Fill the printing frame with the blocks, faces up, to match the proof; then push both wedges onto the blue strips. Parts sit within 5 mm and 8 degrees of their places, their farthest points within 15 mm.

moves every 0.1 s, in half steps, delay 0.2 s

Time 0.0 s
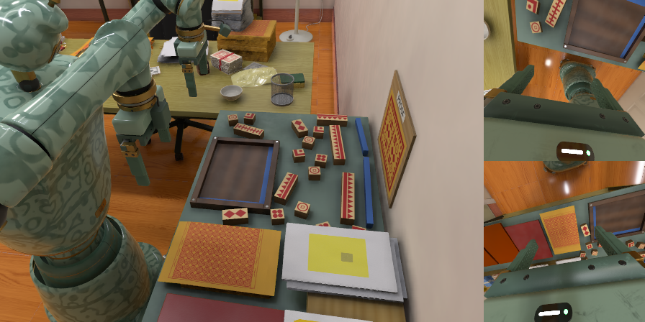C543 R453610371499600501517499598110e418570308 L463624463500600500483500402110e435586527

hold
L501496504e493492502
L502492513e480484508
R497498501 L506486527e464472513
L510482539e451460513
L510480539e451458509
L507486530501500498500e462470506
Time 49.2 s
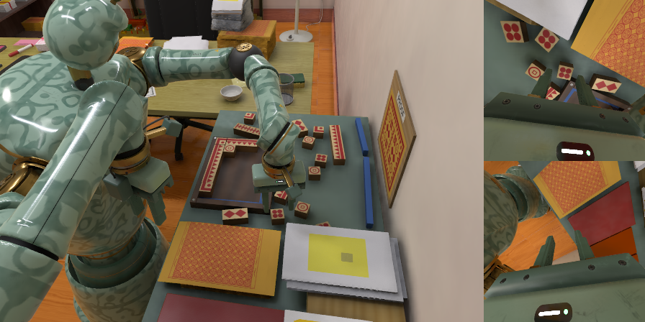C543 R452620345499600500587501450039e426587282 L512665385500600500400500494047e496606455

L496536505499500502500
L499526502
L500514500
hold
hold
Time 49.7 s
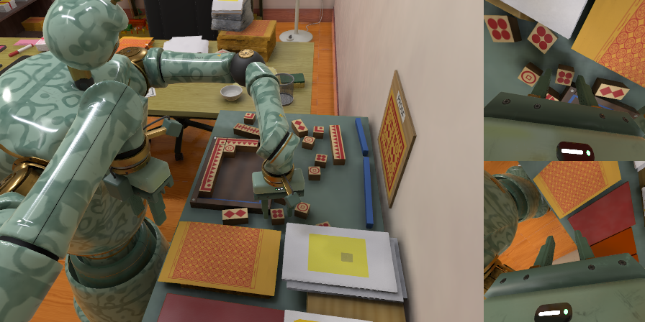C543 R452620345499600500587501450039e426587282 L512673385500600499400500494047e497611456

L497498501500500500460
L497500501500500500460
L500500500500500500465
hold
hold
hold
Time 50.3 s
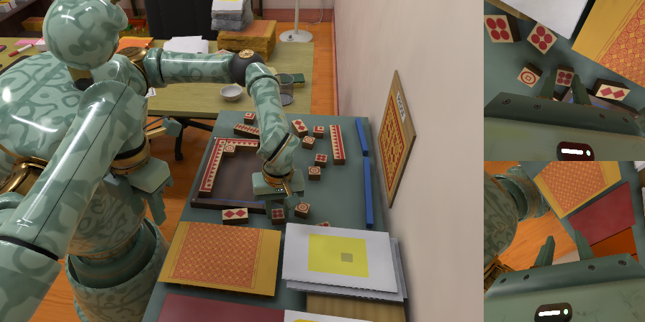C543 R452620345499600500587501450039e426587282 L512673385499600499400499494030e497611456

L497476501
L497452503
L493440515
L481450532500502500500
L463476568500508500500
L443502601502512501500
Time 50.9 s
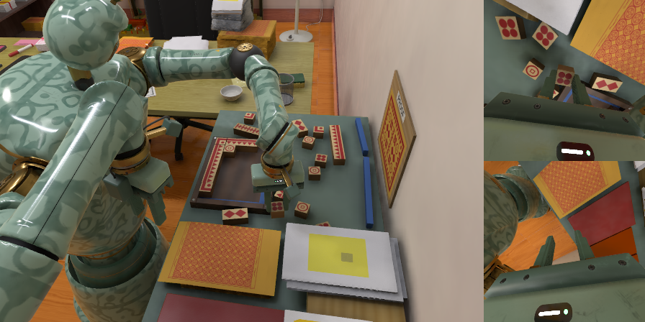C543 R452620345499600500587501450039e426587282 L511663387500600499400500495030e497604460

L433506619501514503500
L431496623501516503500
L430492620501516503500
L431494616503514503500
L440498602503512503500
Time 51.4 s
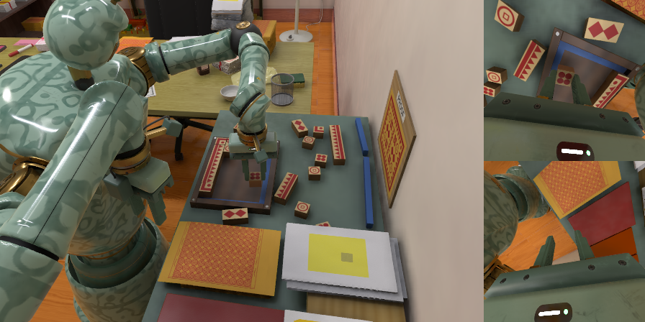C543 R452620345499600500587501450039e426587281 L496662414501600498400501507030e494602490

L454502581501510503500
L466504556501508503500
L477502537
L489502520502502501500
hold
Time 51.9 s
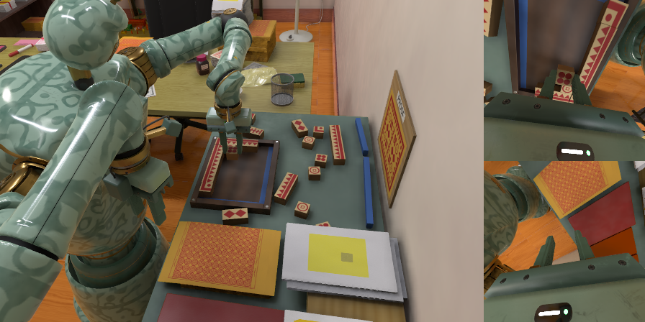C543 R452620345499600500587501450039e426587281 L483662436500600499401500516030e486603509

hold
hold
L501514498501500498500
L501528496501502498500
L501534498
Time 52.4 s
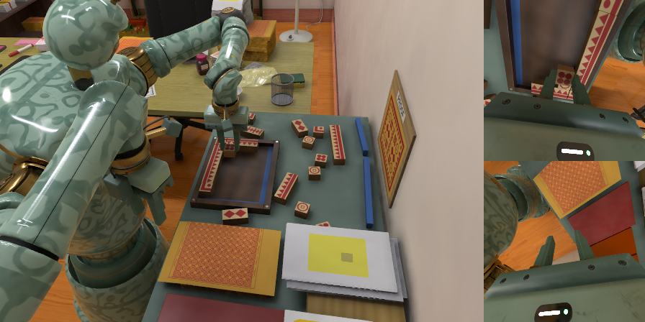C543 R452620345499600500587501450039e426587282 L483663437500600500401500516030e486604509

L500532500
L499522502
L501512503
L501506503
L501502503500500500510
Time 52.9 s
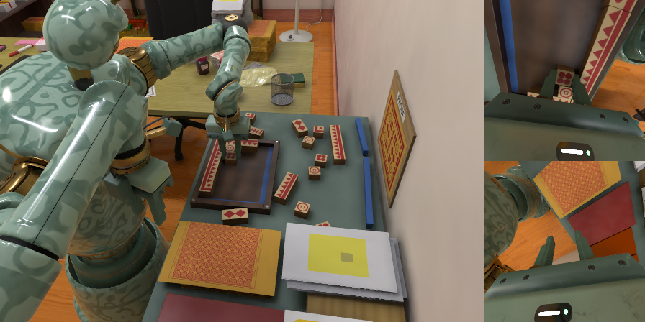C543 R452620345499600500587501450039e426587282 L483670437500600500401500517030e486609509

L499500502500500500505
L499500502501500503500
L500496500504500514500
L500492500506500525500
L500490500506500532500
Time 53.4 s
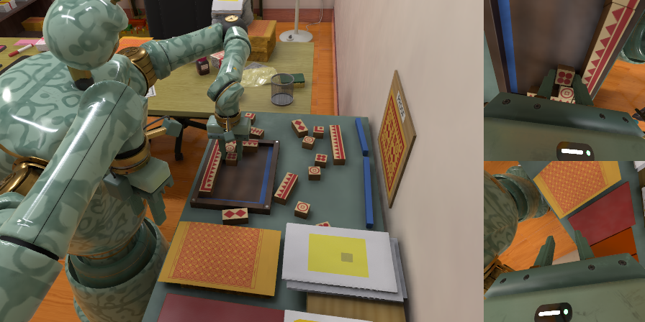C543 R452620345499600500587501450039e426587282 L483670438496600501402496517035e486609509

L496492501506500532500
L489494503504498520500
L482498504
L482498504
L487498502
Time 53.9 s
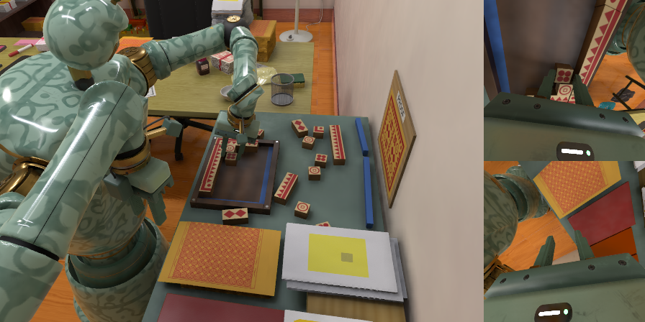C543 R452620345499600500587501450039e426587282 L481669438475597505405475516035e488608507

hold
L497500501
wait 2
L503488499499502497500
L508476501498500493500
L525476513497494484500
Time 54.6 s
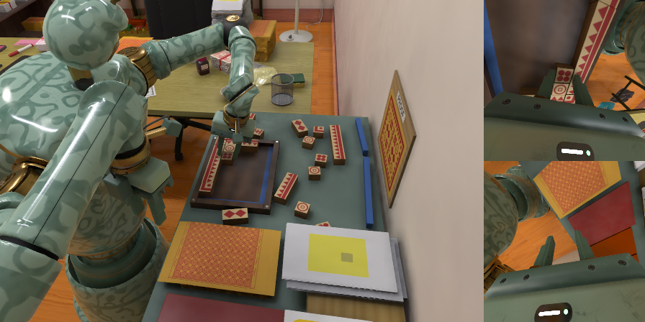C543 R452620345499600500587501450039e426587282 L480669438476597505404475516035e487607507

L544482525496490480512
L568484542497486478500
L588486553498480476500
L599488556499478478500
L599490558499478483500
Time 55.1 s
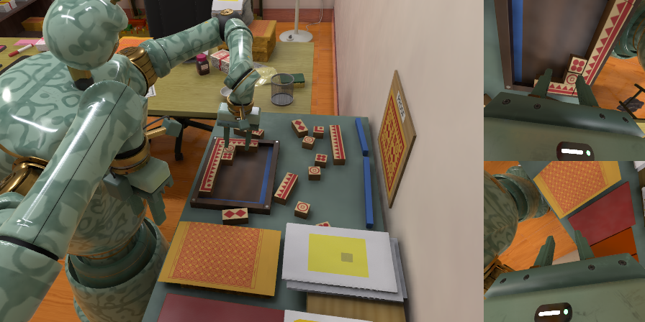C543 R452620345499600500587501450039e426587282 L492663445491600501401491508047e481605516

L599496558501478492500
L598500560501478496500
L596506560501478498500
L593510556501480498500
L581510548501482498500
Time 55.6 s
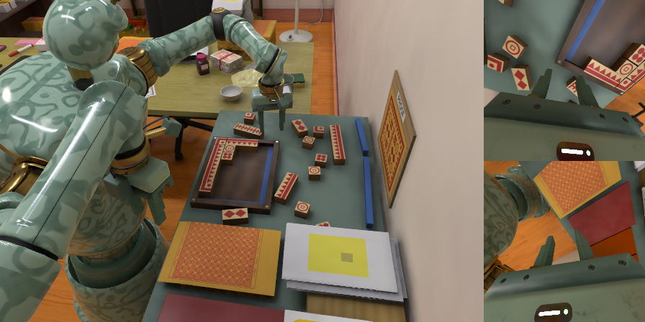C543 R452620345499600500587501450039e426587281 L517662461500600500401500488047e477608521

L564510541501486498500
L545508528501490498500
L528506516501492498500
L513502506
L503500503
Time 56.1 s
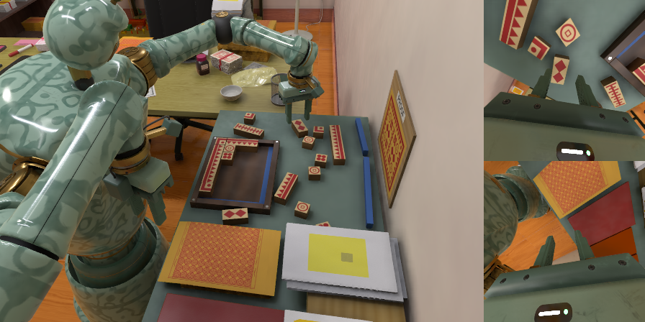C543 R452620345499600500587501450039e426587282 L534665472500600500403500474047e480610518

hold
hold
L497518501
L495536503499500502500
L495538503
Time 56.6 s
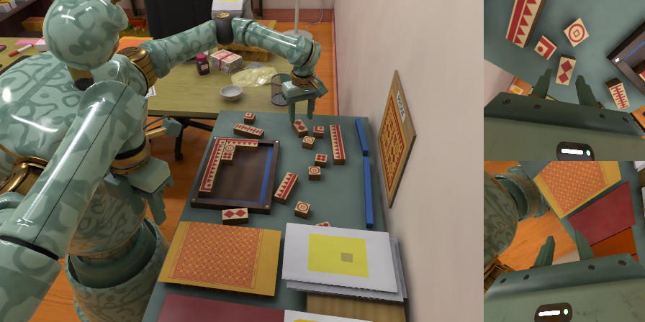C543 R452620345499600500587501450039e426587282 L536666473501600500404501473047e480610518

L497526501
L497512501
L500504500
L500500500
L500498500500500500460
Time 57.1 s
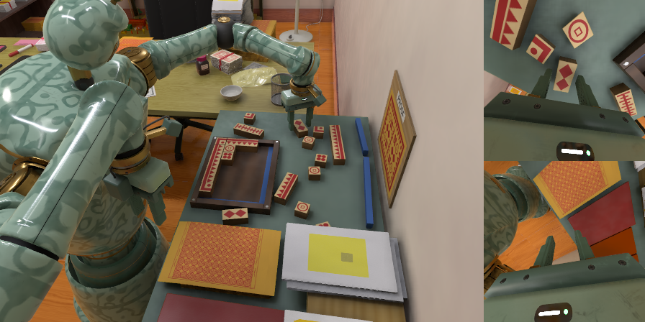C543 R452620345499600500587501450039e426587282 L535673474500600500404500473047e479613519

L498498499500500500460
L498500499500500500465
hold
hold
hold
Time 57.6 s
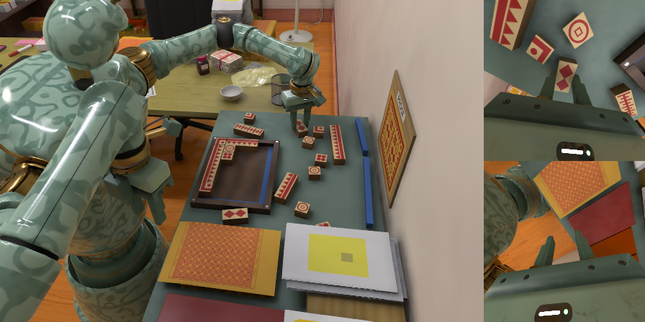C543 R452620345499600500587501450039e426587282 L535673473500600500404500473030e480613519

L499488502
L496476499500502500500
L478470484500506500500
L454472468500512500500
L430468451500520500500
L415466440499524502500
L404472434499526502500
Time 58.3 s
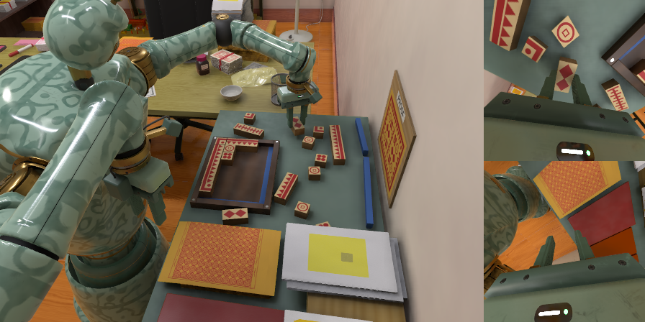C543 R452620345499600500587501450039e426587282 L529667469500600500402500479030e478610520

L401480431499526502500
L401488431499528502500
L405494432499528502500
L417496440499524502500
L432498452499518502500
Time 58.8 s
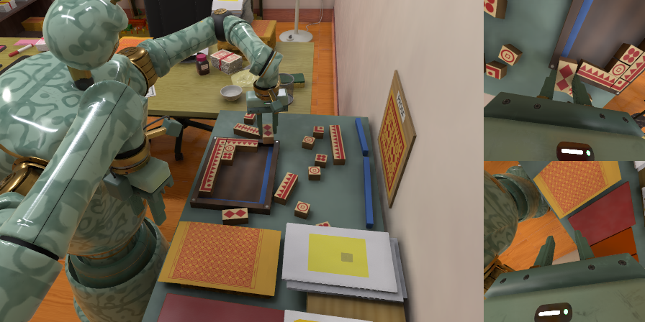C543 R452620345499600500587501450039e427587282 L504662451501600500400501504030e480606517

L452502467499514502500
L469502479499508502500
L484502490499504502500
L492500497
hold
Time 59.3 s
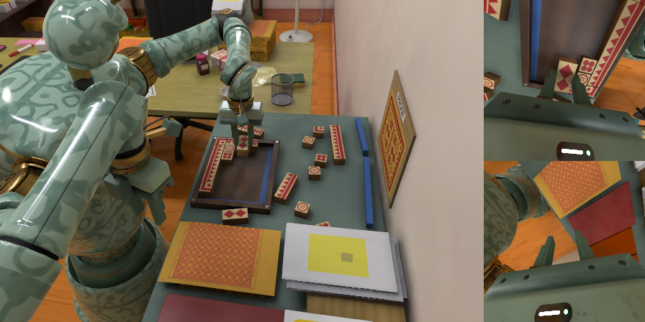C543 R452620345499600500587501450039e427587282 L491662441500600500401500517030e484605512

hold
L503514497
L506528494501498498500
L504534495
L501532498
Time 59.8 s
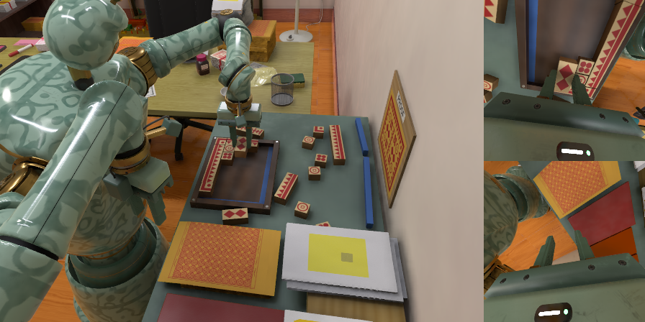C543 R452620345499600500587501450039e426587282 L491664440499600500401499517030e485607511

L499522502
L499512504
L499504502
L499502502500502500510
L499500502500502500505
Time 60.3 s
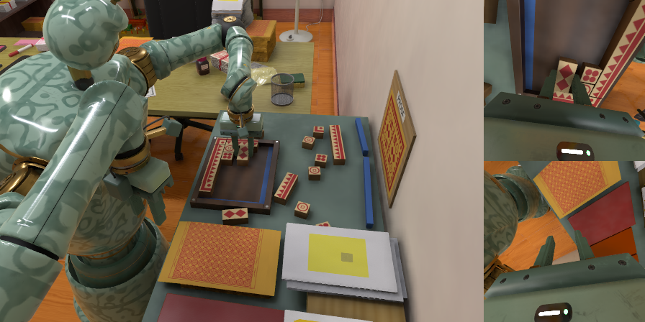C543 R452620345499600500587501450039e426587282 L492670440500600500401500516030e485610511

L499500502499500502500
L500496500502500513500
L500492500506500527500
L500492500508500534500
L497492501506498532500
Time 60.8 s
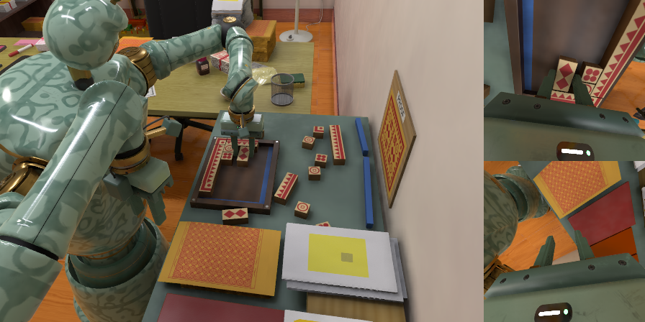C543 R452620345499600500587501450039e426587282 L492670440494600501402493517035e486610510

L489494503504498520500
L480496504
L480498504
L484500503
hold
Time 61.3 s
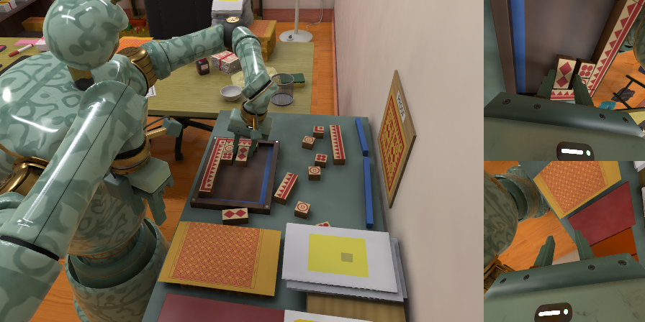C543 R452620345499600500587501450039e426587282 L489669441475597504405474516035e487609508

hold
hold
L504486499499500496500
L507474504499502491500
L508474532496504486500
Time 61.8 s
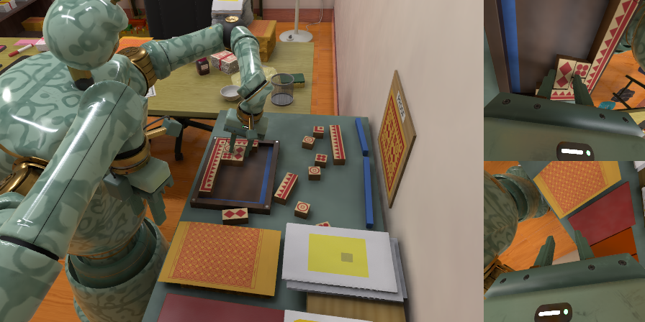C543 R452620345499600500587501450039e426587282 L488669441475597504405475516035e486609509

L508480564494506479512
L514486597493510477500
L522490617495512477500
L523498626496512482500
L521504625496512486500
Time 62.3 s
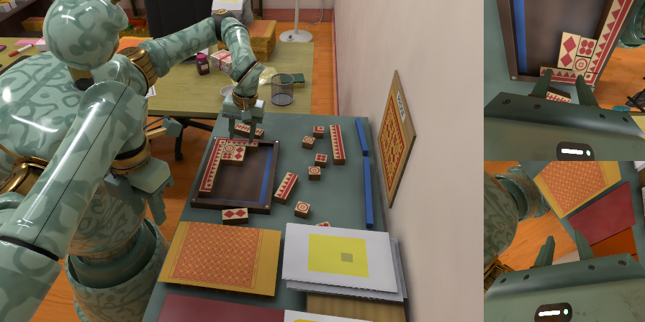C543 R452620345499600500587501450039e426587281 L491663457492600501403492522047e471609527

L517510611499512491500
L514512589501510496500
L511510561
L506508538502504501500
L502504520
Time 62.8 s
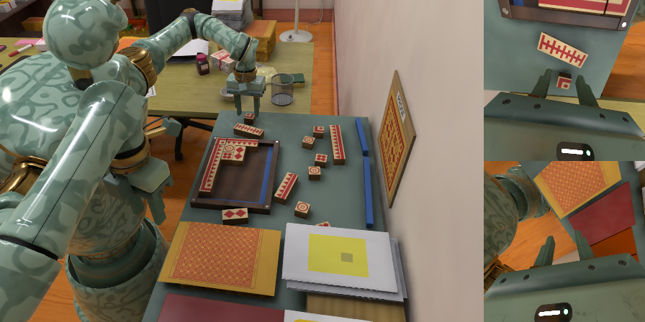C543 R452620345499600500587501450039e426587281 L496665485501600499405501531047e448613541

hold
hold
hold
L499516502500498500500
L499532504502496501500
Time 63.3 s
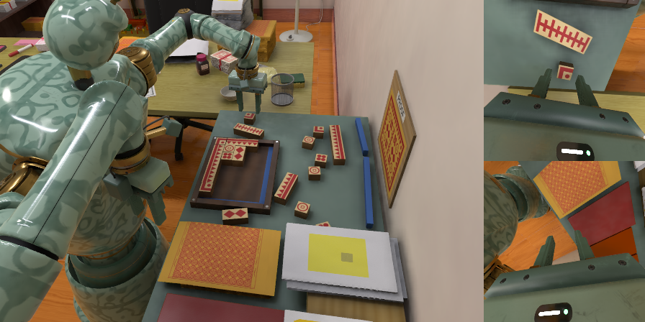C543 R452620345499600500587501450039e426587282 L496666489500600500405500533047e447613542

L497534503
L497524501
L497512501
L500504500
hold
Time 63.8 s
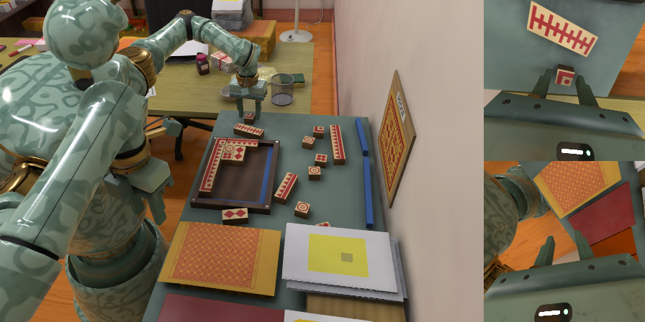C543 R452620345499600500587501450039e426587282 L496673490500600501405500531047e447614542

L500500500501500498460
L498500499501500498460
L498500499500500500468
hold
hold
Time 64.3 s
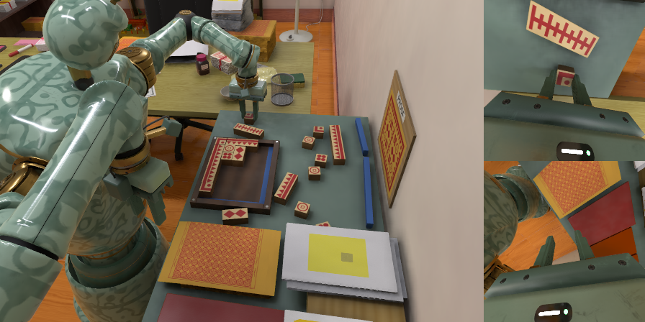C543 R452620345499600500587501450039e426587282 L496673490500600501405500531030e447614542

hold
L500488500
L499476497500496500500
L503466486500482500500
L506464470500464500500
L511466453500442500500
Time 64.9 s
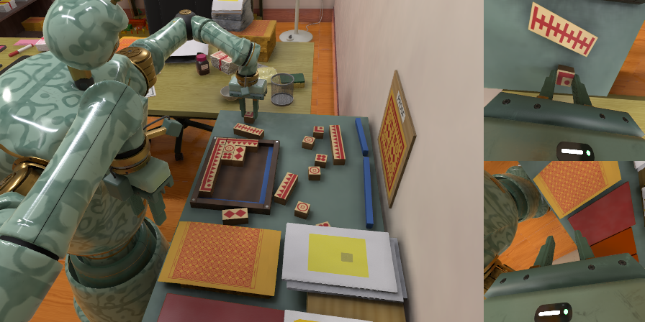C543 R452620345499600500587501450039e426587282 L496670489500600501404500528030e448614541

L514472439500424500500e558482473
L516480434498416499500
L517486432498414499500
L515492429497412501500
L517492430500412500500
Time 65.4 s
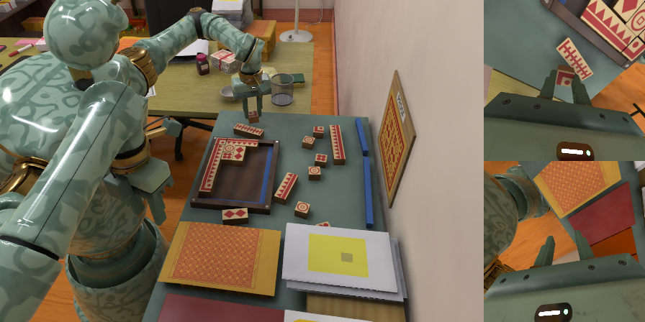C543 R452620345499600500587501450039e427587282 L500663475501600501405501468030e463610534

L517494432500412500500
L516496434498414499500
L513498441498426499500
L511500453498440499500
L507502466498458499500
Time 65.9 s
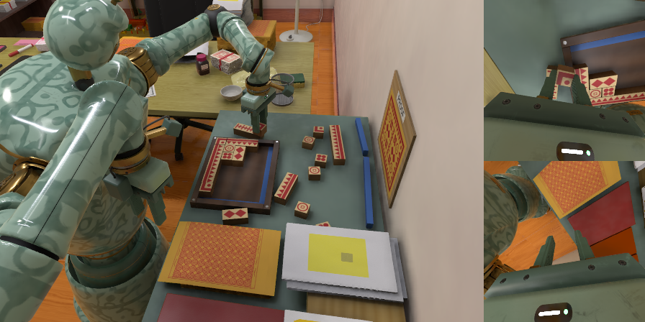C543 R452620345499600500587501450039e427587282 L505662456500600501456501410030e477604520

L504502480500472500500
L501500492
hold
hold
hold
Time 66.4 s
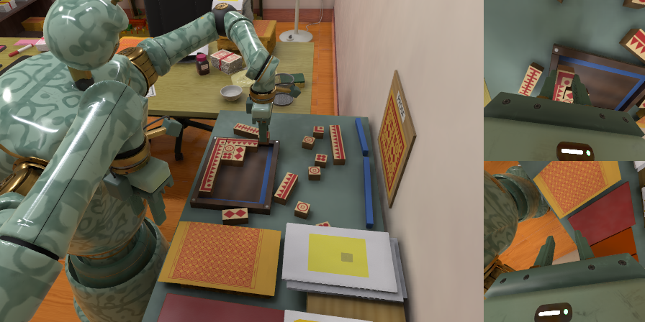C543 R452620345499600500587501450039e427587282 L506662450500600501484501401030e480602516

hold
L499514497498500499500
L499528496
L501534496
L500532500
L497522503
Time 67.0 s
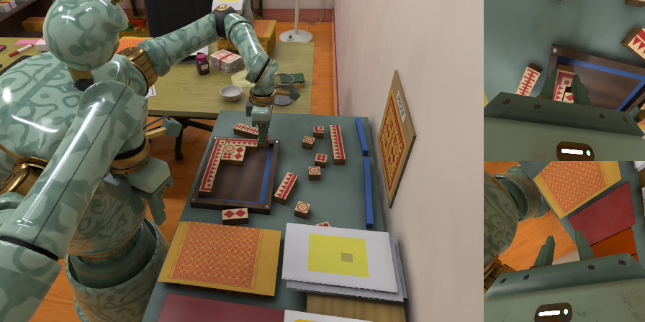C543 R452620345499600500587501450039e427587282 L506666449500600500483500401030e481605516

L494512504
L494504504
L495502503500500500510
L497500503500500500509
L499500502
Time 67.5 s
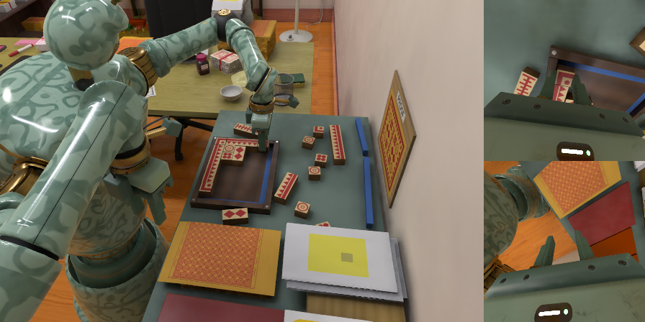C543 R452620345499600500587501450039e427587282 L506670450500600500483500401032e481607517

hold
hold
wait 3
L498484499
L504472501
L530470504501506498500
